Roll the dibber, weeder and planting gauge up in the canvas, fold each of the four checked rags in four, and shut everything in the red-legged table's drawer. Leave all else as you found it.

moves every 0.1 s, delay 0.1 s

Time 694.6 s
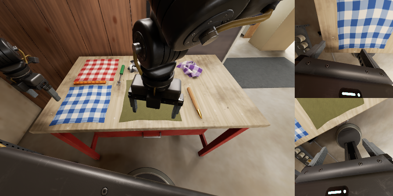C550 R509576298500600500598500482110e570491299 L388599333500600500598500482110e362509281

hold
B503500506
B509500521
L499500500 B517501539
B523501552
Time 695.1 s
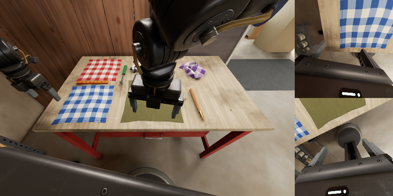C550 R509575299500600500598500482110e570491299 L388599333500600500598500482110e362509282

L498502501 B525501554
B523501550
B517501537
B508500518
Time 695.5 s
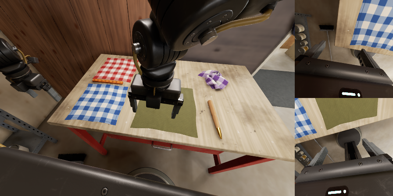C550 R509576298500600500598500482110e570491298 L388599333500600500598500482110e362509280

hold
L502498499
hold
hold
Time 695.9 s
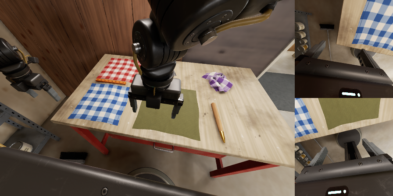C550 R509575299500600500598500482110e570491299 L388599333500600500598500482110e362509282

hold
L500500500
hold
hold
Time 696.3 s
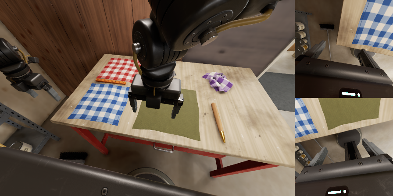C550 R509576299500600500598500482110e570491299 L388599333500600500598500482110e362509281

hold
hold
hold
hold
L500500500501500499500
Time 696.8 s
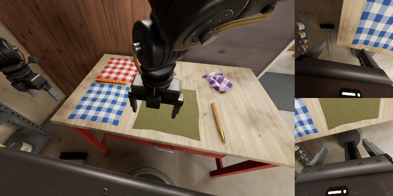C550 R509576299500600500598500482110e570491299 L388599333500600500598500482110e362509281

L499501501501500497500
L498502501501500495500e494506492
L498502501502500494500
L499502502503501494500
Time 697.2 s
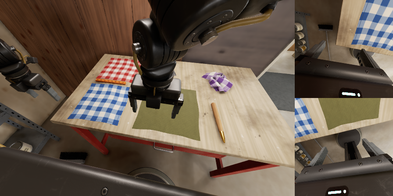C550 R509575298500600500598500482110e570491299 L388599333505600501598495482110e360511278

L499503503503501492500e490512488
L500505504504501491500
L501505505505502490500e488518486
L502506507506503489500e488521487
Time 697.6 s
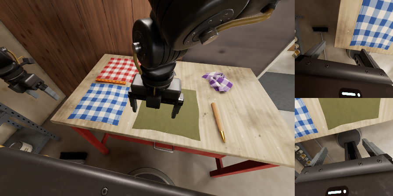C550 R509575299500600500598500482110e570491299 L387601335517598506597485480110e355518273

L504507509506504487500e488524488
L508508511507504486500
L510509513508505486500
L514508515510507486500e491534494
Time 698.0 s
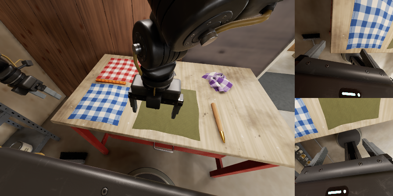C550 R509576299500600500598500482110e570491299 L390604339535593514591470472110e351529269

L517508518511508486500e492537497
L521508522512509485500e496537504
L524508525513510486500e499535509
L528507529514512488500e501537515
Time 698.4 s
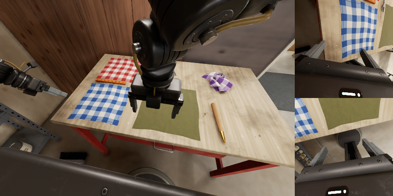C550 R509575299500600500598500482110e570491299 L397608347555580522579457456110e349544270

L533507533516513490500e504539521
L535508535517513492500e507534526
L540506540519514495500e513531532
L544506542519515498500e518528540
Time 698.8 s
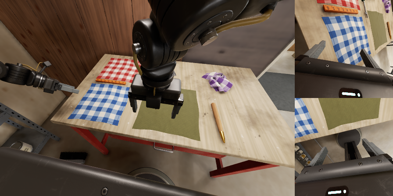C550 R509576299500600500598500482110e570491299 L410611360570566527563460433110e352559281

L550505544520515501500e522522545
L554503544521516504500e527515550
L560501542521518507500e533508553
L566501538520520509500e539500555
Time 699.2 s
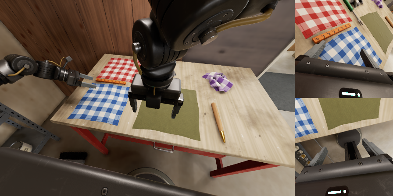C550 R509576299500600500598500482110e570491299 L431613378575560527545484412110e363566301

L570500533520522512500e545492557
L571499527519523515500e550484554
L568498520518523517500e553479550
L562497515517523519500e555472543
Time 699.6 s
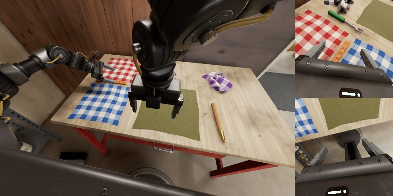C550 R509576298500600500598500482110e570491299 L460613391572566520514515402110e383560323

L552496511516523521500e556466537
L538495508514521523500e553462530
L522495506510517524500e549459522
L500497504505511524500e542462514
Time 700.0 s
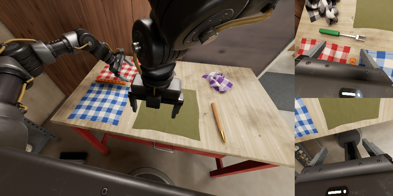C550 R509575298500600500598500482110e570491299 L479611396555582516475534409110e405545336

L479497501500505523500e532463507
L463497498496499521500e522467502
L455495496493493518500e514471499
L453493494492490516500e510477498
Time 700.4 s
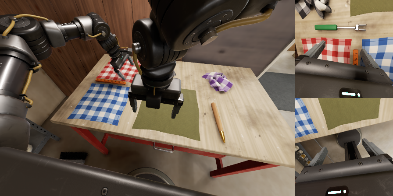C550 R509575298500600500598500482110e570491299 L470610396528595512461523411110e415531338

L454491492492488514500e507479497
L458491491493488512500e503483496
L463491492494489510500e502485496
L469491493495490508500e502489497
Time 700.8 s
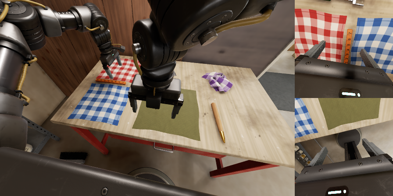C550 R509576298500600500598500482110e570491299 L451607393508600505473507404110e416524336

L477493494496492506500e502491497
L485494495497494504500
L491497497
hold
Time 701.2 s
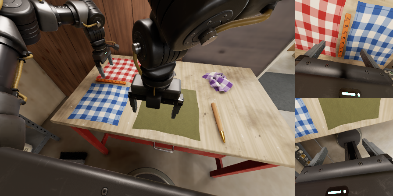C550 R509575298500600500598500482110e570491299 L443604391500600500483500401110e417521336

hold
hold
hold
R503500500500502500500
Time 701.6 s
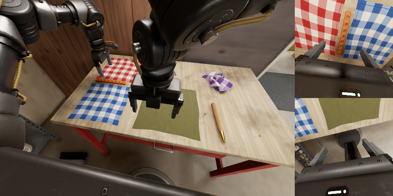C550 R509575299500600500598500482110e570491299 L442604391500600500484500401110e417521336

R505501501500504500500
R510503502500508500500
R514504503500512500496
R519504503500515500500
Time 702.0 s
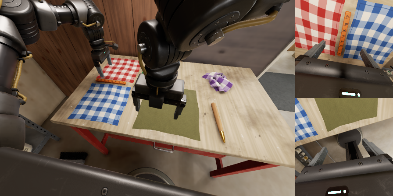C550 R512576299500600500596500471110e574492299 L442604391500600500483500401110e417521336

R521505504500517500494
R522506504500518500500
R522506504500518500500
R522505504500518500500e520499495
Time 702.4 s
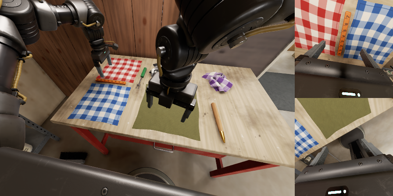C550 R521579301500600500586500448104e582495300 L442604391500600500483500401110e417521336

R523505504500518500496e519494491
R522505504500518500500e519496492
R522505504500518500500
R522505505500519500500
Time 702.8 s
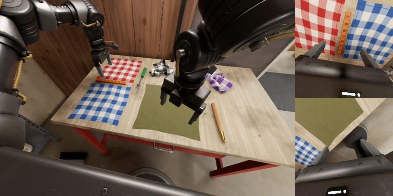C550 R530581303500600500569500428100e591494298 L442604391500600500483500401110e417521336

R523506505500519500496
R523506504500518499500
R522505504500518500500
R522505504500518500500
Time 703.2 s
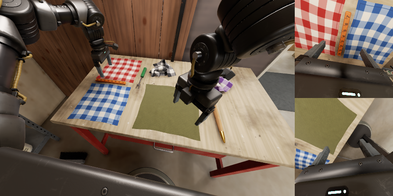C550 R540583305500600500548500412096e599497297 L442604391500600500483500401110e417521336

R522506504500518500495
R522506505500518499500
R522505505500518500500
R522505504500518500500
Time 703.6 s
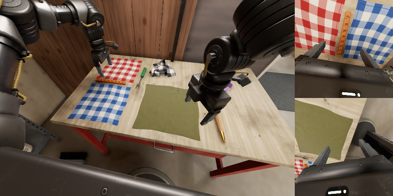C550 R549586307500600500523500403091e608500295 L442604391500600500483500401110e417521336

R522505504500518500496e518503492
R523505504500519499500e515497489
R522505504500519500500e514495487
R521505504501518500500e515499488
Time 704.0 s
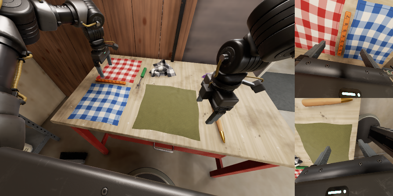C550 R558588308500600499497499400087e615500291 L442604391500600500483500401110e417521336

R522505504501518500496e516504491
R522506504500518500500e516507492
R523506505500518500500
R522506505500518500500
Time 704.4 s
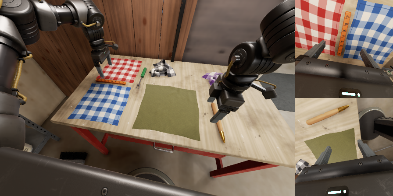C550 R567590310500600500471500404083e622502287 L442604391500600500483500401110e417521336

R521505504500518500495 L500499500
R518506504500518499500
R516508505500518499497
R514509505500518500500
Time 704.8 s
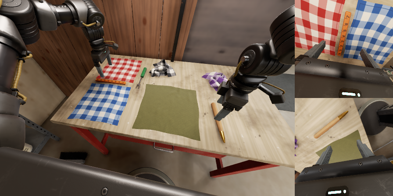C550 R575593312500600500447500415075e627506285 L442603391500600500483500401110e417521336

R512510505500518500497
R510510505500518500500
R509510505500518500497
R509510505500518500500e504506500
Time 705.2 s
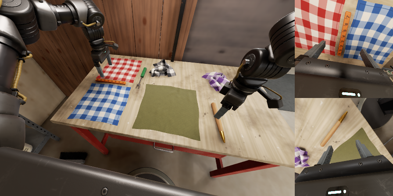C550 R579597315500600500427500432069e630510285 L442603391500600500483500401110e417521336

R509511505500519500497
R508511505501518500500
R509511505501518500497
R509510505500518500500
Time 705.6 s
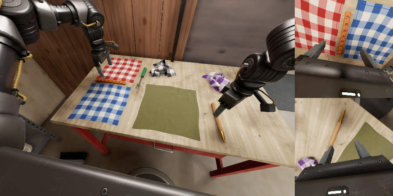C550 R583602317500600500411500454063e632513285 L442604391500600500483500401110e417521336

R509510505500519500496
R509511504500519500500
R509511504500518500497
R509511505500518499500
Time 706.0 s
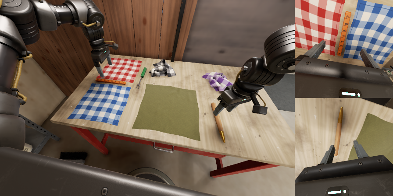C550 R587606319500600500402500479056e634517285 L442604391500600500483500401110e417521336

R509510505500518499497e502505501
R509511505500518500500e503505500
R508510505501518500497
R508509504500516500500
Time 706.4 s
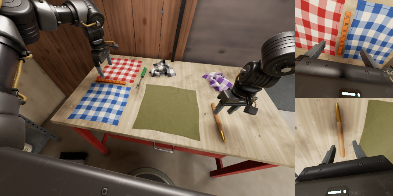C550 R590611321500600500400500505050e635520285 L442604391500600500484500401110e417521336

R507508504500514500500
R505506503500510500500
R503503502500506500500
hold
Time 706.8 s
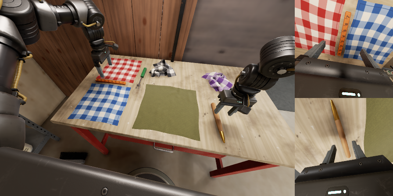C550 R593614322500600500402500520050e636523285 L442604391500600500483500401110e417521336

hold
hold
R500501499 L500502500
R500503499 L500505500500500500482
R500505498500499500500 L499510500
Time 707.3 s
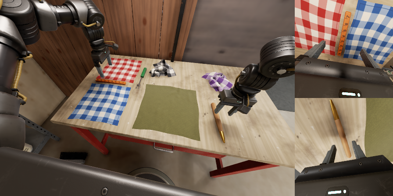C550 R593614322500600500402500520050e636523285 L442604391500600500484500401110e417522336

R500506498500498500497 L499514501500500500462
R500507497500498500500 L499518502
R500509497500498500500 L500520502500500500471
R501510497500498500500 L500521501
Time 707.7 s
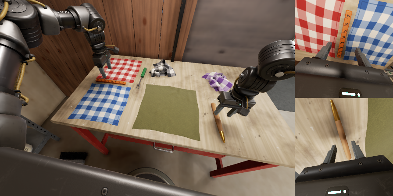C550 R593617321500600500402500518047e637525286 L442610391500600500484500401065e416526337

R501510497500498500500 L499522501500500501478
R500510497501498500500 L499521501
R500511498501498500500 L499520501
R500513498 L500519501
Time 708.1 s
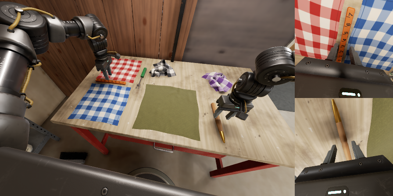C550 R593621320500600500401500515047e638528286 L442619392499600500484500401036e417532339

R500514499500499500500 L500518501
R500514499 L500515500
R500512500 L500513500
R500510500 L500509500
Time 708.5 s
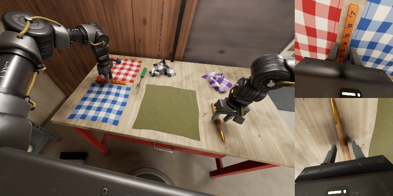C550 R593627319500600500401500514047e638532287 L441626392499600500484500401036e417536339

R500506500 L500506500
hold
hold
hold
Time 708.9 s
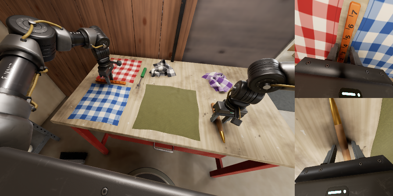C550 R593629320500600500401500514047e638533288 L442629392499600500484500401036e417537340

hold
R500500500500500500467 L500500500500500500476
hold
hold
hold
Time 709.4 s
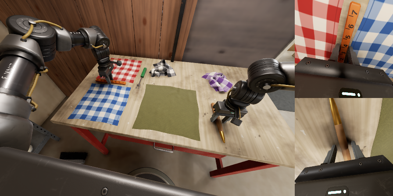C550 R593629320500600500401500514032e638533288 L442629392499600500484500401021e417537340

hold
hold
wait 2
R500497500 L500497499
R500494500 L501493499
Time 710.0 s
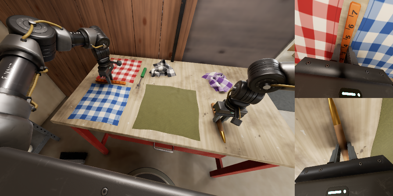C550 R593629320500600500401500514022e638533288 L442628392499600500484500401021e417537340

R500488500500501500500 L502487498
R500483499500503500500 L504483497
R500479499500504500500e499484495 L507481495
R500479499500505500500e499484495 L512480492e500484496
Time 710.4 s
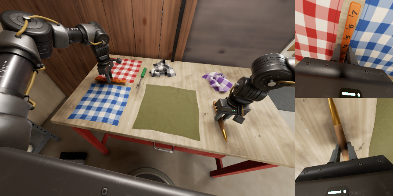C550 R593622319500600500401500517022e638528286 L443622391499600500484500401021e417533339

R499484499500508500500e499488497 L519485487e501486496
R499489498500512500500 L526489483e502490498
R499494498500514500500 L532495479e505495500
R499497498500516500500 L535497478e508496501
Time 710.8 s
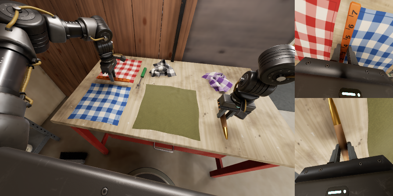C550 R593617319500600500405500532022e638525285 L453617385499600500484500401021e418529338

R499499498500517500500 L537499476e510499502
R499499498500517500500 L538500475e513497502
R499499498500516500500 L539500475
R499499497500517500500 L538500475
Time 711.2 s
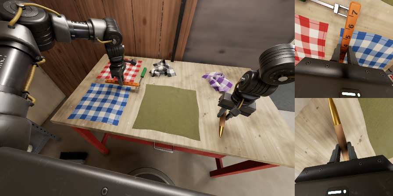C550 R592617318500600500416500554022e638525285 L469617375499600500484500401021e423527339

R499499497500517500500 L538500475
R499499498500517500500 L538500475
R499499498500517500500 L538500475e526494501
R499499497500517500500 L539500475e529491500
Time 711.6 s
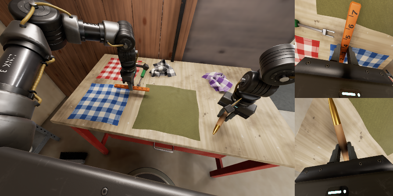C550 R592616317500600500432500573022e638525284 L485617364499600500484500401021e433527340

R499499497500516500500 L538499475e529492499
R499499497500517500500 L539499475500501499500e530496499
R499500498500517500500 L538500475
R499499498500517500500 L538500475
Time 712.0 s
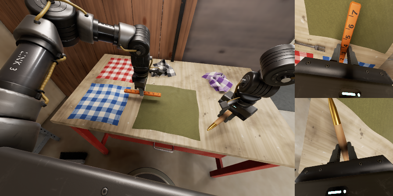C550 R592616316500600500451500587022e638525284 L501617354500600500483500401021e445525340

R499499498500517500500 L538500475
R499499497500517500500 L538500476
R499499497500516500500 L536501477
R498499498500516500500 L534503477
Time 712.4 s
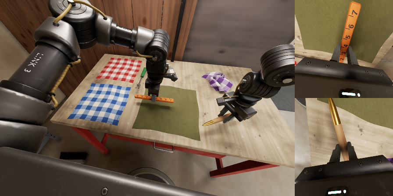C550 R591616315500600500474500596022e639526284 L516617344500600500483500401021e459526339

R498499498500516500500e498497501 L530506480
R497500499500515500500 L526508483
R497499499500514500500 L521510486
R497500499500513500500 L517512488
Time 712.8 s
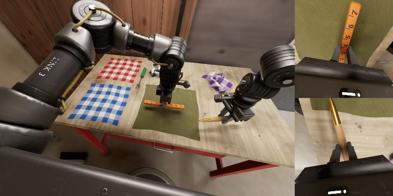C550 R590616315500600500495500600022e638526284 L527621337500600500483500401021e470530336

R497499499500512500500 L512512492
R496500500500511500500e496494502 L508512495
R496499500500510500500e494490502 L504511497
R497499500500508500500e495491501 L501510498
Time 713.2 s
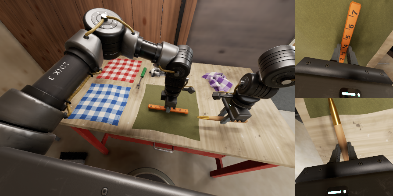C550 R589616315500600500512500599022e637524285 L531626334500600500483500401021e474533336

R498499500500506500500 L500507500
L500504500
R499500500500501500500
hold
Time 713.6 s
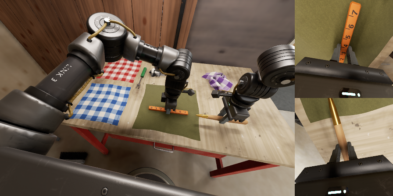C550 R588616315500600500517500598022e636523285 L531628334500600500483500401021e475535336

hold
R500499500
L500500500
L500500500500500500513
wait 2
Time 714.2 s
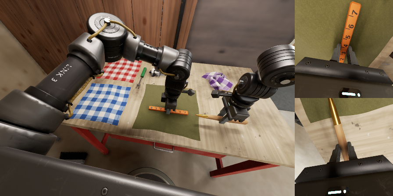C550 R588616315500600500517500598022e636523285 L531628334500600500483500401026e475535336

hold
hold
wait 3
L500497500500501500500e502493498
R499500500 L500492500500502500503e501490498
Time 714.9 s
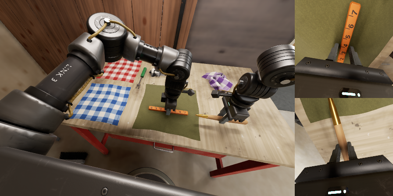C550 R588616315500600500517500598022e636523285 L531628334500600500482500402034e475534336

R497500500 L499485501500504500500
R496500500 L498481502500506500504
R494499501 L495479507500509500500
R491500501 L492480513501512500500
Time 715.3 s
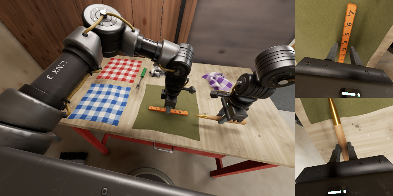C550 R587616315500600500517500598022e635523287 L530621336500600500474500403038e473529335

R488500502 L487485519501514500500
R487500502 L484491523501516500500
R486500503 L481494527501517500500
R485501503 L481495528501517500500
